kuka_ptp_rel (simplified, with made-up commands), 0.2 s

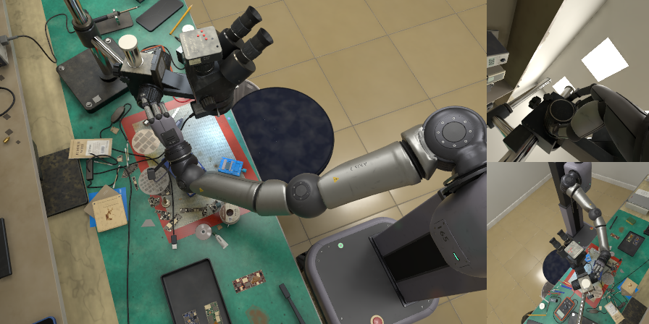R joints 64 0 -84 41 -43 -68 137, 562 -533 234, 7 -100 -4, 8 -4 100, 29, tips 13 11 104, 17 66 106, 5 38 52, -9 36 47. Torso joints 782. Camera 534 -1 1029, -14 -36 -92, -93 36 0

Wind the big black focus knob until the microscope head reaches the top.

PTP_REL {A1 -0.98, A2 2.52, A3 -0.64, A4 -4.48, A5 0.55, A6 -3.40, A7 3.12}
GRIP(13.5)
SET_thumb({thumb_x 2.5, thumb_y -0.2, thumb_z -0.5})
